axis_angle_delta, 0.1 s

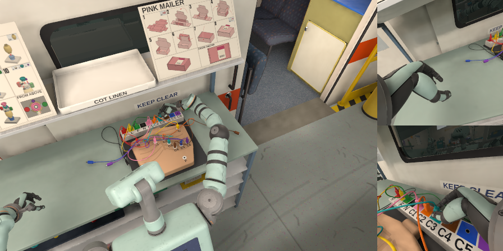R 744 -246 72, -16 78 -60, 98 21 1, 2, tips 13 30 104, 14 51 105, 6 38 53. L 428 364 200, 9 -42 -91, -98 -20 0, 16, tips 13 -19 104, 13 -59 105, 5 -36 62. Base. Camera -170 14 1096, 58 -28 -76, -44 -90 -2

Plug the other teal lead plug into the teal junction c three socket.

right position: 0.0 0.0 0.0; rotation: -0.78 0.59 0.22 0.1; gripper: 0.3; thumb: 0.0 -0.1 0.0; index: 0.0 0.2 0.0; middle: 0.0 0.0 0.1
left position: 0.0 0.0 0.0; rotation: 0.98 -0.21 0.06 0.1; thumb: 0.0 0.0 0.0; index: 0.0 0.1 0.0; middle: 0.0 0.0 0.0
base: 0.0 0.0 0.0
